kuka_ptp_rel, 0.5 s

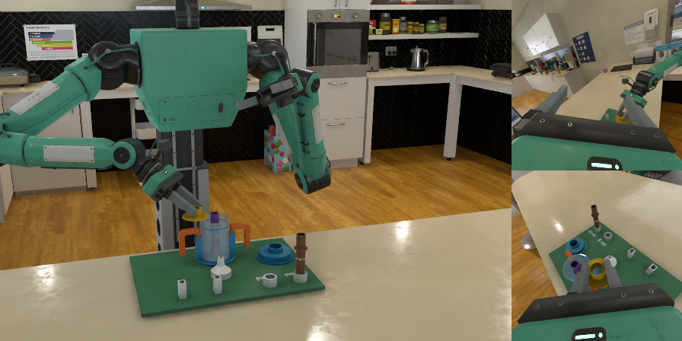R joints 43 56 -64 123 -127 38 10, 531 -123 1046, 46 65 -60, 82 -58 0, 30. L joints 21 15 -10 139 -122 68 -34, 488 58 1298, 52 -85 -7, -78 -45 -43, 110. Torso joints 787. Base. Camera 1792 -449 1515, -90 34 -28, 36 93 0

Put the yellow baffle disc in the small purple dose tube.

R: PTP_REL {A1 1.53, A2 -5.69, A3 -2.27, A4 0.91, A5 -0.34, A6 3.23, A7 -1.67}
R: GRIP(19.6)
L: PTP_REL {A1 -0.03, A2 -0.01, A3 -0.03, A4 0.07, A5 -0.06, A6 0.01, A7 0.02}
